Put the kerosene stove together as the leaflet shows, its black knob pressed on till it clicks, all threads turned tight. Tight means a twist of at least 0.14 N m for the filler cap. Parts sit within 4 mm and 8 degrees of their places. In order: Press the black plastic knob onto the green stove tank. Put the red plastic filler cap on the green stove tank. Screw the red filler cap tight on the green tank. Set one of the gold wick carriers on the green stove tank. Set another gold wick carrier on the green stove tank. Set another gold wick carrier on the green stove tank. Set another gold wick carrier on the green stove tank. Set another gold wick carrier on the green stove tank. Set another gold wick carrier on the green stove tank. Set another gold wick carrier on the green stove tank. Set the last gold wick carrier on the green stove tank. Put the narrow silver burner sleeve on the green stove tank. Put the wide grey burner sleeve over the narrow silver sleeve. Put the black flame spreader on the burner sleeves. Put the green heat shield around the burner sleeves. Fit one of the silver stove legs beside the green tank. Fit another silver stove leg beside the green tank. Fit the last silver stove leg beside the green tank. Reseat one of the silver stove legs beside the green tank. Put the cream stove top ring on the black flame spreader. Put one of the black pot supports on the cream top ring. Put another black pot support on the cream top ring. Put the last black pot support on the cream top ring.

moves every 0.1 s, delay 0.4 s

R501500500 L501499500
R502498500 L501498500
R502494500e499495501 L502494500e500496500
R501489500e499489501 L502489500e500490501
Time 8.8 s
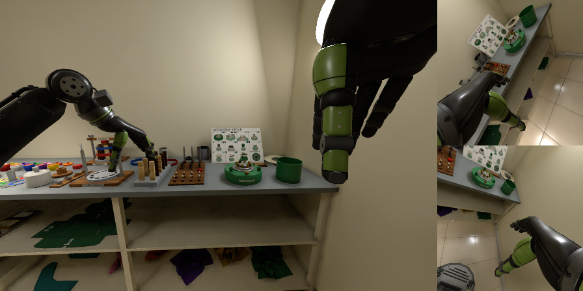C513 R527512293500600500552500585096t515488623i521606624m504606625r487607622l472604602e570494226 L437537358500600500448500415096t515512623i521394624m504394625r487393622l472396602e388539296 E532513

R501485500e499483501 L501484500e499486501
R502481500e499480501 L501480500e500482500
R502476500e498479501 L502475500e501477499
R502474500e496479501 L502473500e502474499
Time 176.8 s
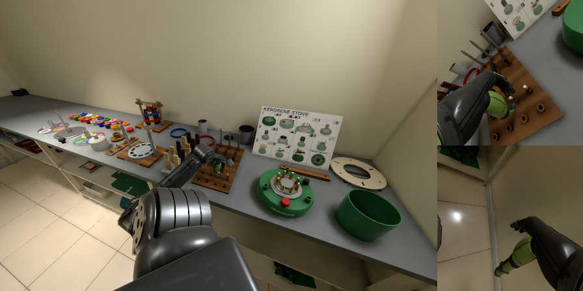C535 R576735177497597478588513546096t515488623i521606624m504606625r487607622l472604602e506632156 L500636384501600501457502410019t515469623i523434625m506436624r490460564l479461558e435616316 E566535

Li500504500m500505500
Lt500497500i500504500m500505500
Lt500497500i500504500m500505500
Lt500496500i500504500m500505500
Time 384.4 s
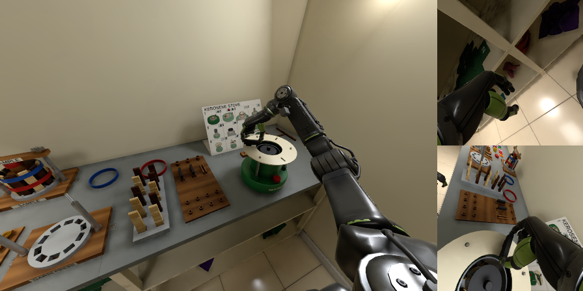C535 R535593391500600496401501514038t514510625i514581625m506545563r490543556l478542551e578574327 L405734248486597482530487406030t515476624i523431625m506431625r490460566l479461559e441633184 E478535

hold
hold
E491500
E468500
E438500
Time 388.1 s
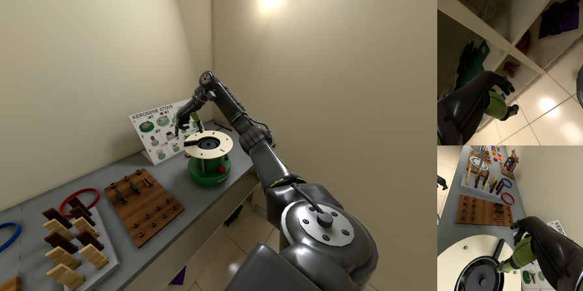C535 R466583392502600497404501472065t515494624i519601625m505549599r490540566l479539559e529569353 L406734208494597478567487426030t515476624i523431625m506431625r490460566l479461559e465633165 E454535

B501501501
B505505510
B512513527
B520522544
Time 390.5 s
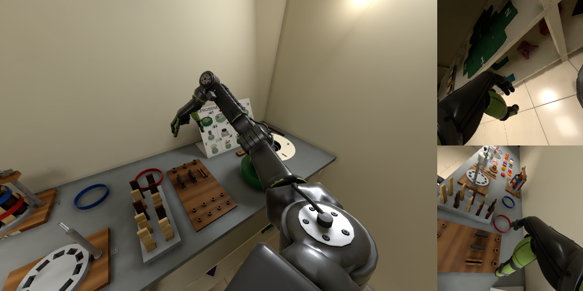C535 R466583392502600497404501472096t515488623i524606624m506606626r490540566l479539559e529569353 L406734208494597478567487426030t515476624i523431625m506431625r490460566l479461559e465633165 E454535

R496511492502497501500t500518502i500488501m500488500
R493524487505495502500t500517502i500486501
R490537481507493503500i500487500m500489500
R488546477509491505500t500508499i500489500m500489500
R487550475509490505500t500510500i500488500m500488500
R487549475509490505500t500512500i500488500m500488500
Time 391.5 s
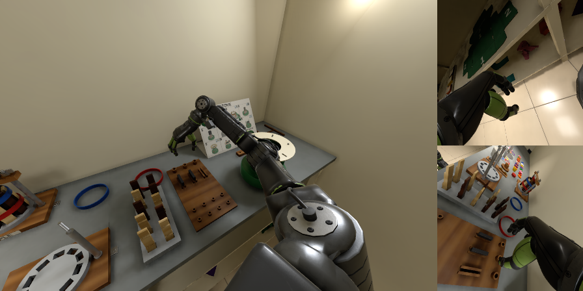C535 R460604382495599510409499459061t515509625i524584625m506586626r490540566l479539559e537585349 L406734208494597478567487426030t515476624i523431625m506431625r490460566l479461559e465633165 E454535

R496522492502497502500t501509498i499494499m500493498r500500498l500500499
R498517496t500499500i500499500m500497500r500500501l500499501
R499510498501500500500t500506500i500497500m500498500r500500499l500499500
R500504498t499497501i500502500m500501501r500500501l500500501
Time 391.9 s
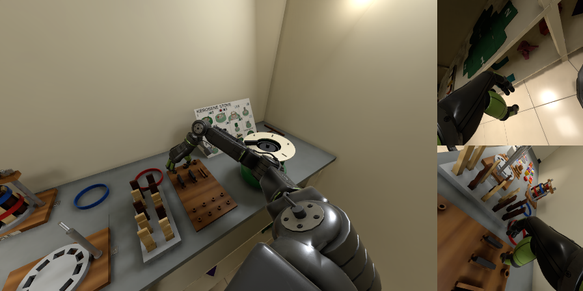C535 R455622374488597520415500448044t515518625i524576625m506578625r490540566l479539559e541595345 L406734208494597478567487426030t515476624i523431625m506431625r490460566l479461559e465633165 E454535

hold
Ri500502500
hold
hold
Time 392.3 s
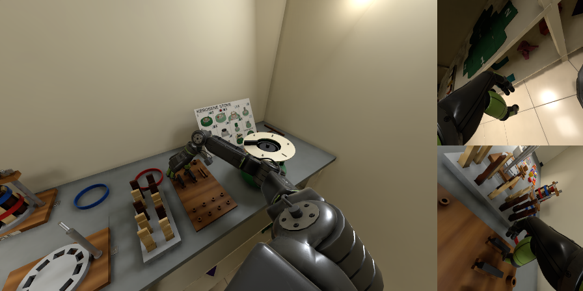C535 R453630372485597522416500445035t515522624i524572625m506573625r490540566l479539559e542598343 L406734208494597478567487426030t515476624i523431625m506431625r490460566l479461559e465633165 E454535

hold
hold
R500499500
hold
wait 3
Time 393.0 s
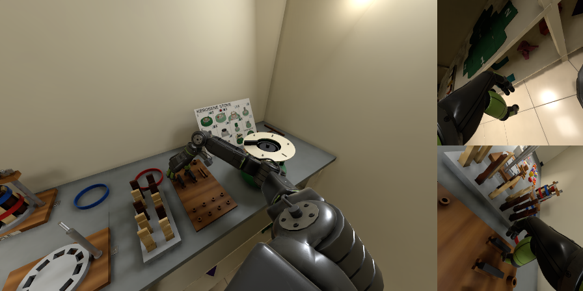C535 R454630372485596522416500446038t515520624i523573625m506574625r490540566l478539560e543599343 L406734208494597478567487426030t515476624i523431625m506431625r490460566l479461559e465633165 E454535

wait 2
R500505501500499500500t500505500i500496500m500495500
R500511502501498500500
R500513501t500505500i500496500m500495500
R500512500t500502500i500499500m500499500
R500507499t501508498i500496499m500496498r500500499l501500499
Rt500503499i500499500m500498499r500500499l501500500
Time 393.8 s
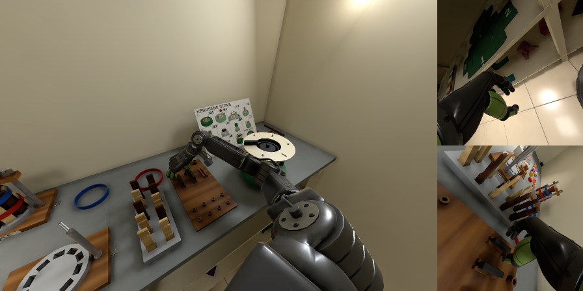C535 R453631373485596522416500445036t515521624i523572625m506573625r490540566l478539560e542599343 L406734208494597478567487426030t515476624i523431625m506431625r490460566l479461559e465633165 E454535

Rt501510498i500495499m500495499r500500498l500500498
Rt500500501i500501500m500500501r500500501l500500501
Ri500498500m500498501r500500501l500500501
Rt499499501i500498501m500497501
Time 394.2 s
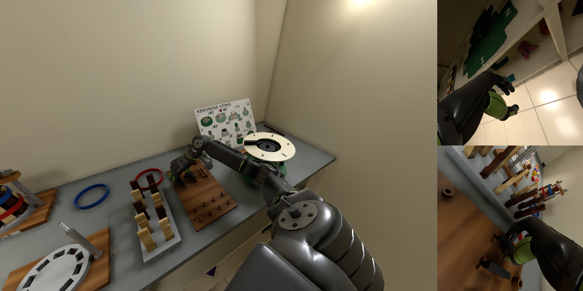C535 R453637373485596522417500444026t515527624i523568625m506568625r490540566l479539560e542600342 L406734208494597478567487426030t515476624i523431625m506431625r490460566l479461559e465633165 E454535

Rt500502501
Rt500503500i500496500m500495500
Rt500504500i500495500m500495500
Rt500505500i500495500m500495500
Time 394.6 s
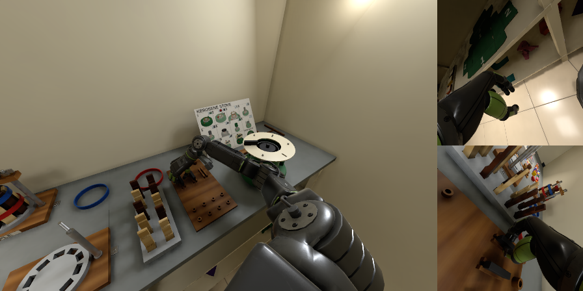C535 R453637373485596522417500444018t516532623i523566625m506565625r490540565l479539559e542600342 L406734208494597478567487426030t515476624i523431625m506431625r490460566l479461559e465633165 E454535

Ri500495500m500501500
Rt500501500i500499500m500498499
Rt501510496i499495498m499493497r500500499l500500499
Rt502519492i498491496m499488495r500500497l501500497
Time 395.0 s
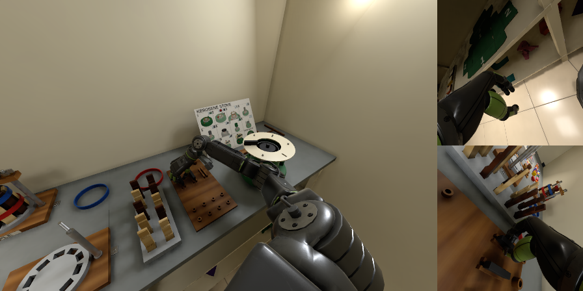C535 R453637373485596522417500444012t515534624i523561625m506560626r490540566l479539560e542600342 L406734208494597478567487426030t515476624i523431625m506431625r490460566l479461559e465633165 E454535

Rt503526488i498487495m499486493
Rt503525489r500500497l501501497
Rr500500497l501500497
Rm499486493r500500497l500500498
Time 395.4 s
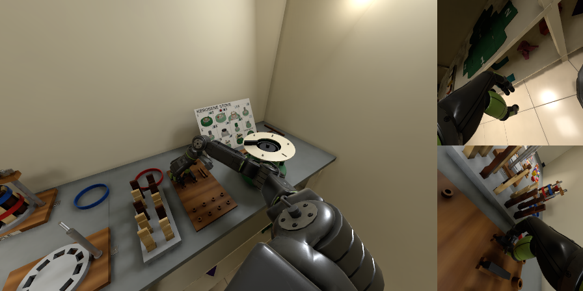C535 R453636373485596522417500444010t515535625i524559626m506560626r490540566l479539560e542600342 L406734208494597478567487426030t515476624i523431625m506431625r490460566l479461559e465633165 E454535

Rr500500497l500500498
R500497500
R500487500r500501497l500501498
R501475499
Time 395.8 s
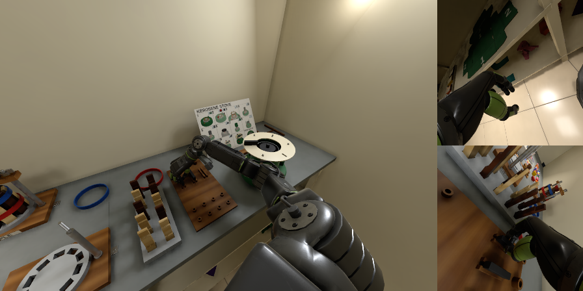C535 R453637373485596522417500444006t515537624i524559625m506558625r490540562l479540556e542600342 L406734208494597478567487426030t515476624i523431625m506431625r490460566l479461559e465633165 E454535

R503463500499500502500
R504456500497499504500t502524490i497487495r500501498l500501499
R506446501495499506500e504481509
R508438501494499508500
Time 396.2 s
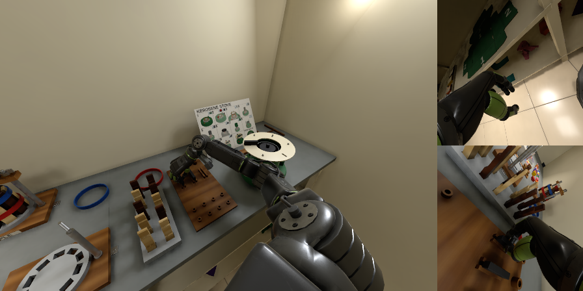C535 R453635373485596522417500444006t515537624i524559625m505558625r490540559l479540553e542600342 L406734208494597478567487426030t515476624i523431625m506431625r490460566l479461559e465633165 E454535

R512435503494500510500r499501499l500501499
R517438504495501510500
R526446507495504508500
R536455511496507506500
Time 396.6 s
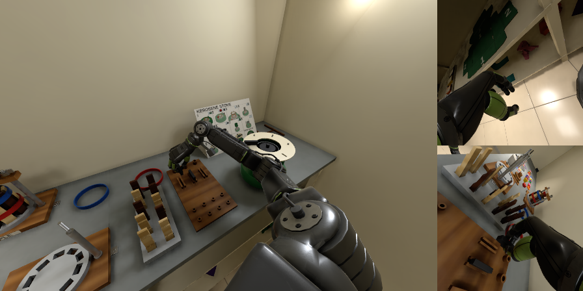C535 R454620374481596519418495444006t515537624i523559625m505558625r490541557l478541552e543594345 L406734208494597478567487426030t515476624i523431625m506431625r490460566l479461559e465633165 E454535

R547465514497511505500
R554475516498514504500
R556485517499515502500
R554492516500514501500
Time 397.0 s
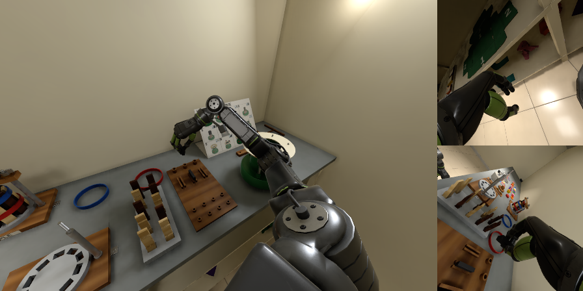C535 R462590376467594511418477447006t515537624i523559625m505558625r490542556l478542551e548586347 L406734208494597478567487426030t515476624i523431625m506431625r490460566l479461559e465633165 E454535

R549495515500513500500e539490480
R545496514500513499500e524502484
R545498514500513499500
R551500516500514500500
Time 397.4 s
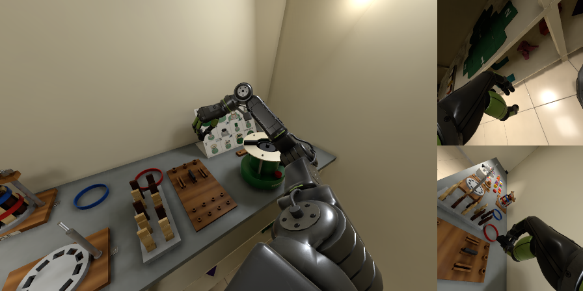C535 R484579384464592515411471464006t515537624i523559625m505558625r490542556l478542551e566580343 L406734208494597478567487426030t515476624i523431625m506431625r490460566l479461559e465633164 E454535

R558500519500516500500
R563501521500518499500
R563500520500518498500e509505490
R561500520499518498500e509500492
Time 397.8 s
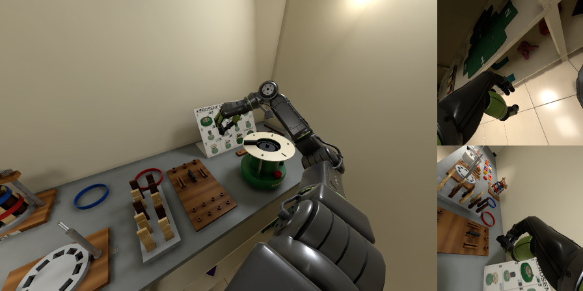C535 R506577391467592522406470483006t515537624i523559625m505558625r490542556l478542551e578579336 L406734208494597478567487426030t515476624i523431625m506431625r490460566l479461559e465633165 E454535

R561501521499518497500t501524490m500487494r500501500e507497495
R558503520498518494500
R551504518497518491500
R537506514495515488500
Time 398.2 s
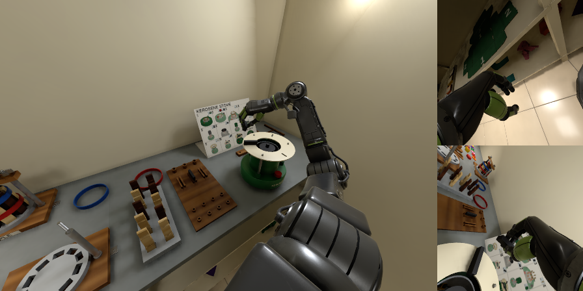C535 R529578399472591529405470504006t515537624i523559625m505558625r490542556l478542551e581585331 L406734208494597478567487426030t515476624i523431625m506431625r490460566l479461559e465632164 E454535

R523508509494512486500
R512511506494509487500
R507514504495506489500
R503516502497503493500 L499500500
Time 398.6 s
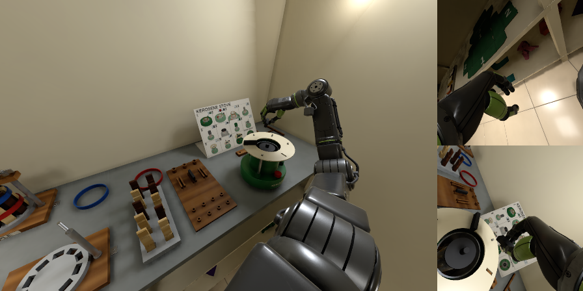C535 R558578409489594533408477533006t515537624i523558625m506558625r490543556l478542551e584582330 L405734208494597478567487426030t515476624i523431625m506431625r490460566l479461559e464633164 E454535

R501518500
R499513499499501499500
R499505499
R498500499
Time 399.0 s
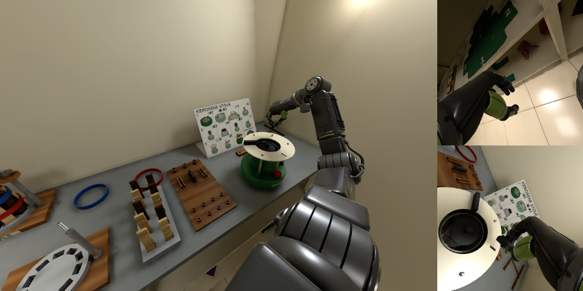C535 R566582411508596526411495546006t515537624i523558625m506558625r490543556l478542551e585578330 L406734208494597478567487426030t515476624i523431625m506431625r490460566l479461559e465633164 E454535

hold
hold
hold
hold
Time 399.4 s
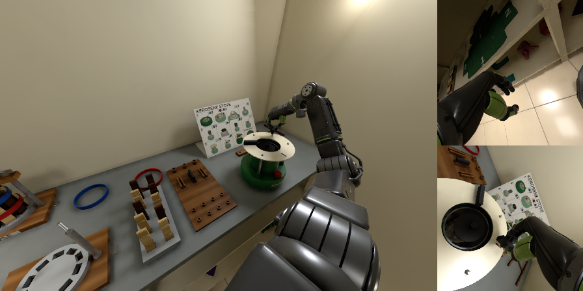C535 R567589411513596523412501548006t515537624i523558625m506558625r490543556l478542551e585580329 L405734208494597478567487426030t515476624i523431625m506431625r490460566l479461559e464633164 E454535

hold
hold
R498499500
hold
hold
R499498499
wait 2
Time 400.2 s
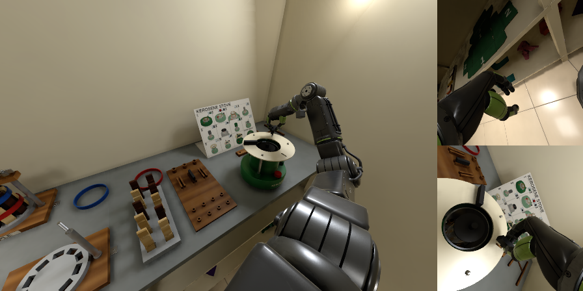C535 R567589412513596523412501548006t515537624i523558625m506558625r490543556l478542551e585580329 L405734208494597478567487426030t515476624i523431625m506431625r490460566l479461559e465633164 E454535

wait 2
R498501498500498499500
R497504497
R497507497500498500500
R497508497
R498508498500499500500
R499509499
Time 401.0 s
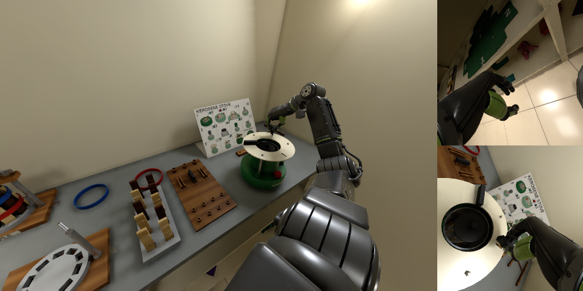C535 R567590411513596523412501547006t515537624i523558625m506558625r490543556l478542551e585580329 L405734208494597478567487426030t515476624i523431625m506431625r490460566l479461559e465633164 E454535

R499506499
R499502499
hold
hold
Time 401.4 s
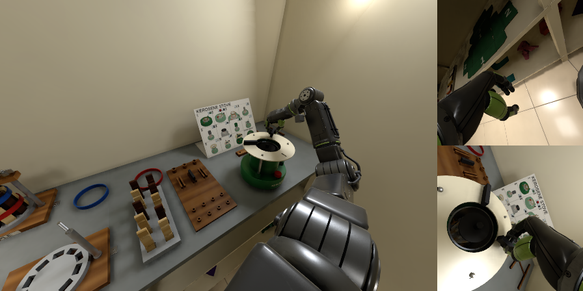C535 R566593410513596523411501545006t515537624i523558625m506558625r490543556l478542551e585584328 L405734208494597478567487426030t515476624i523431625m506431625r490460566l479461559e465633164 E454535

Rt500518493i499490496m500490495
Rt500506498i500497499m500496499
R499498500t500499500i500501500m500501500
R499497500t500497500i499504500m499503500
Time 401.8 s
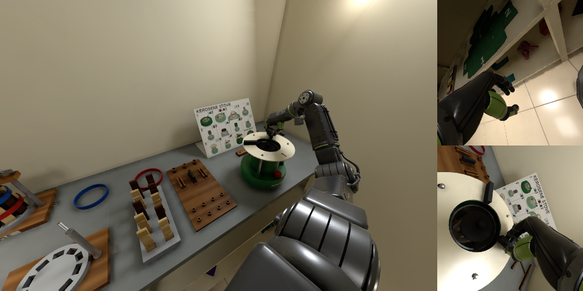C535 R566596410513596523411501545006t515537624i523558625m506558625r490543556l478542551e585585328 L405734208494597478567487426030t515476624i523431625m506431625r490460566l479461559e465633164 E454535

Rt500496500i499505500m499505500
R499495499t500485500i500515500m500516499r500498504l501498503
R498487499i501511500m500513499l500499503
R497478499501499501500t500491500r500498507l501498505
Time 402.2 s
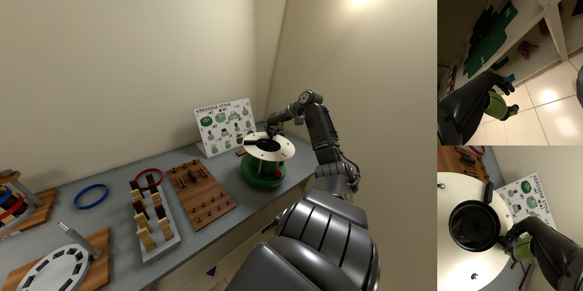C535 R566596410513596523411501545009t515535624i523559625m507559626r490543556l478542551e585585328 L405734208494597478567487426030t515476624i523431625m506431625r490460566l479461559e465633165 E454535

R493479497502496506500m500501500r500500504l500499503
R487484494503493512500r500500504
R482489493504490517500l500500502
R476492492505487521500r500500502e495514498
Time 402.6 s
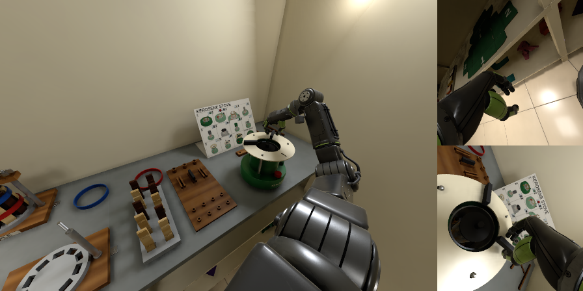C535 R566593410513596523411501545034t515523624i523572625m506572625r490541559l478541553e585583328 L405734208494597478567487426030t515476624i523431625m506431625r490460566l479461559e464633165 E454535

R466494489503484521500r500500502
R456494486500482519500l501500502
R445495485497481515500r500499501
R438497484495480511500
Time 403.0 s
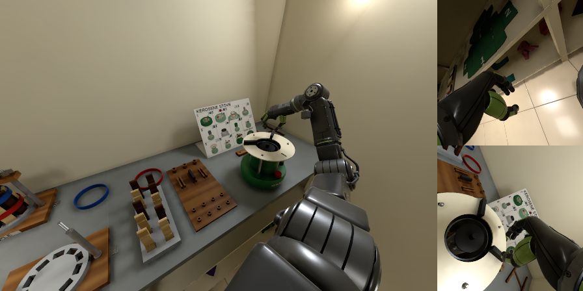C535 R562586409499596527408488538038t515520624i524573625m506573625r490541563l478540556e583584329 L405734208494597478567487426030t515476624i523431625m506431625r490460566l479461559e465633165 E454535

R436497484494480507500
R435498484493480504500
R434500484492480501500
R435504484492481498500
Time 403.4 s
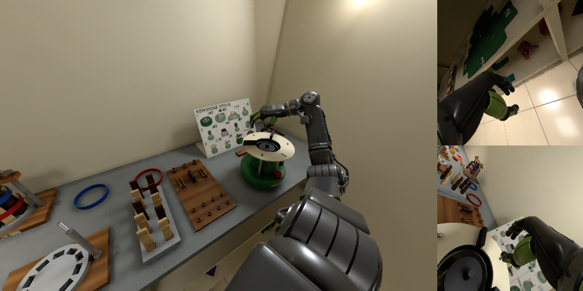C535 R541584403461589523410458511038t515520624i524573625m506573625r490541566l479540559e579589331 L405734208494597478567487426030t515476624i523431625m506431625r490460566l479461559e464633165 E454535

R435509484493481496500
R434515483494481494500
R438523484497483490500
R443532485500484486500
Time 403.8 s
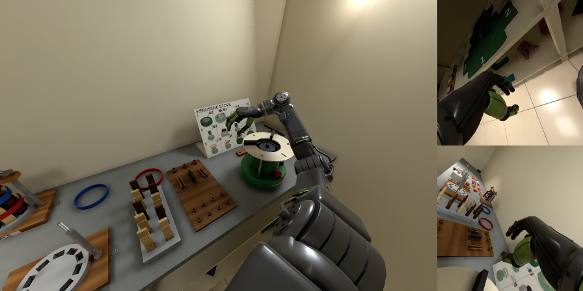C535 R516583396452587503413452491038t515520624i524573625m506573625r490540566l479540559e572585338 L405734208494597478567487426030t515476624i523431625m506431625r490460566l479461559e465633165 E454535

R454541487504486482500
R463548489507488480500
R471548491508490481500
R477545492507492483500
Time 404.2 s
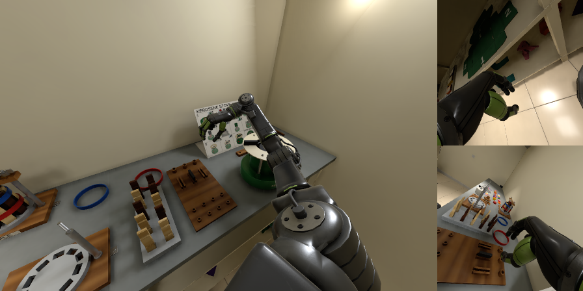C535 R485590388464591479415459468038t515520624i524573625m506573625r490540566l479540559e550585347 L406734208494597478567487426030t515476624i523431625m506431625r490460566l479461559e465633165 E454535

R484540494505495488500
R491534497503497493500
R497529498
R500522498
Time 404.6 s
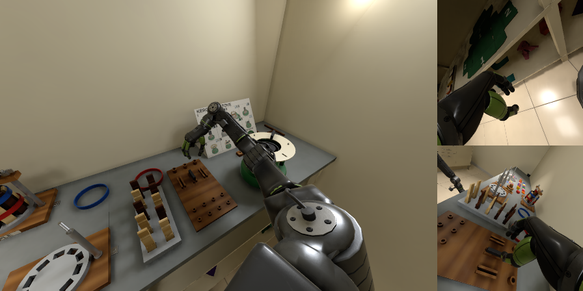C535 R469610384495598483415487449038t515520624i524573625m506573625r490540566l479540559e532585349 L406734208494597478567487426030t515476624i523431625m506431625r490460566l479461559e465633165 E454535

R501513499
R501504499
R500500499501500500500
hold
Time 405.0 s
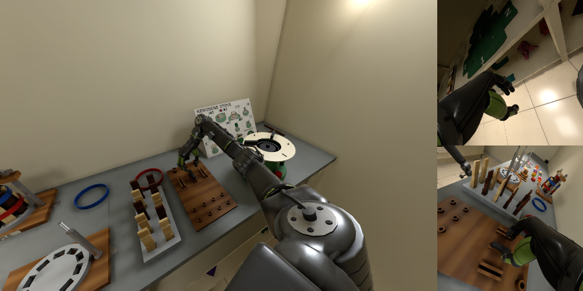C535 R465627382509599487417500444038t515520624i524573625m506573625r490540566l479540559e524588348 L406734208494597478567487426030t515476624i523431625m506431625r490460566l479461559e466633165 E454535

hold
hold
hold
hold
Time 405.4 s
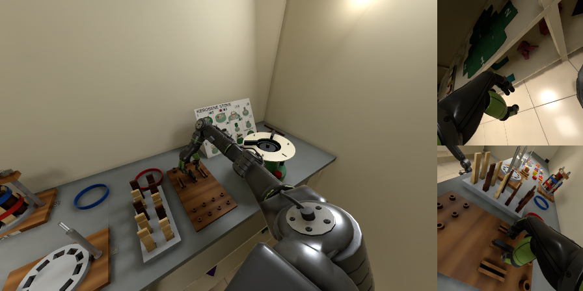C535 R465631382508599488417500444038t515520624i524573625m506573625r490540566l479540559e524590347 L406734208494597478567487426030t515476624i523431625m506431625r490460566l479461559e465633165 E454535

R501498498
hold
R501498499
hold
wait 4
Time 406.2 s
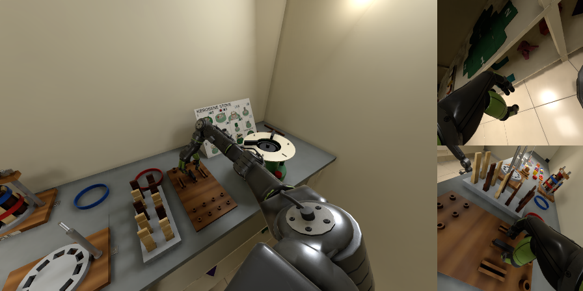C535 R465631382509599488417500444038t515520624i524573625m506573625r490540566l479540559e525590347 L406734208494597478567487426030t515476624i523431625m506431625r490460566l479461559e465633165 E454535

R500504499t500505500i500496500m500495500
R500510498499500500500
R500513498i500496500m500495500
R501511499i500499500m500499500
R501506499t501510498i499495499m500496499r500500498l500500499
Rt500504500i500498500m500498500r500501500l500499500
Rt501512497i499494499m500493498r500501498l500500498
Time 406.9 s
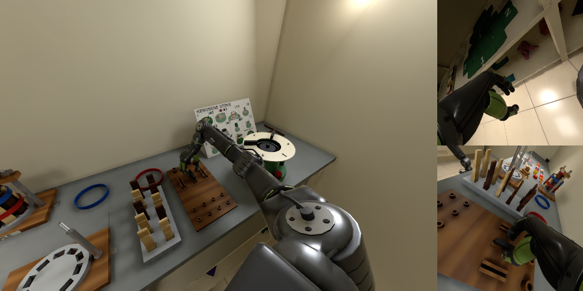C535 R465634382508599487417500444029t515525624i524569625m506569625r490540566l479540559e524590347 L406734208494597478567487426030t515476624i523431625m506431625r490460566l479461559e465633165 E454535

Rt499496501i501501501m500501501r500500501l500500501
Rt499500501i501497501m500497501
Ri501497501m500497501
Rt500503501i500495500m500495500
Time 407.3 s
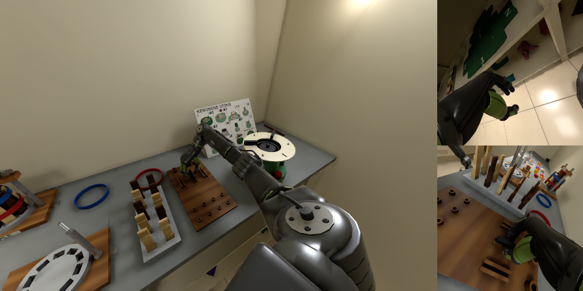C535 R466636382509599487417500444020t516531624i523566625m506565625r490540565l479539559e524591346 L406734208494597478567487426030t515476624i523431625m506431625r490460566l479461559e465633165 E454535

Rt500504500i500494500m500495500
Rt500505500i500494500m500499500
R500499499t500505500i500493500m500501500
Rt500504499i499496499m500497499
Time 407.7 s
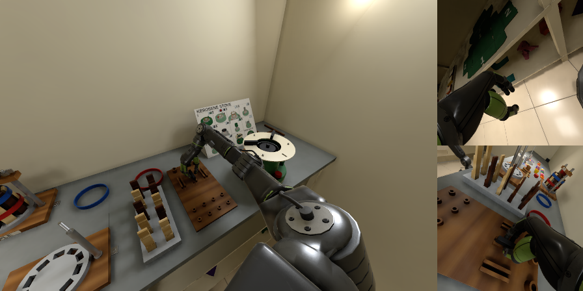C535 R466636382509599487417500444015t515531624i524562626m506562625r490540566l478539560e524591346 L406734208494597478567487426030t515476624i523431625m506431625r490460566l479461559e465633165 E454535

Rt502514494i498492496m500492496r500500498l501500498
Rt503523490i497487494m499487495r500500497
Rt503526489i497486494m499488495r500500497l501500497
Rr500500497
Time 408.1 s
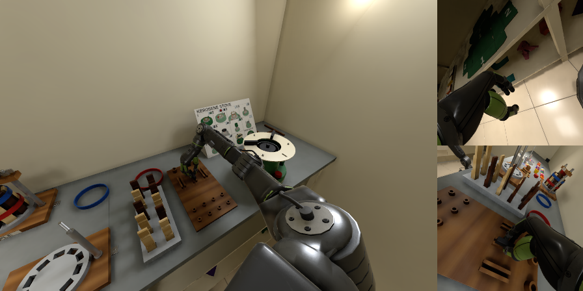C535 R465636382508599487417500444010t515535625i525558627m506560626r490540566l478539560e524591346 L406734208494597478567487426030t515476624i523431625m506431625r490460566l479461559e465633165 E454535

Rm500488494r500500497l501500498
Ri497486494r500500497l501500498
Rr500500497l500500498
hold
